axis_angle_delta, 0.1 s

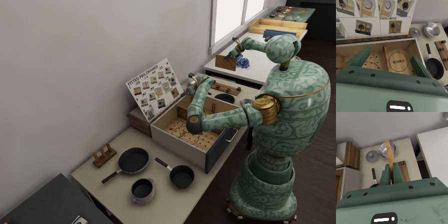R 581 -416 1033, 74 1 -68, 2 -100 0, 9. L 572 114 1008, 68 -25 -69, -34 -94 0, 110. Base. Camera -64 1048 1768, 52 -58 -63, -78 -62 -8

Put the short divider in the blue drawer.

right position: 0.0 0.0 0.0; gripper: 0.0
left position: 0.0 0.0 0.0
base: 0.0 1.3 -0.9
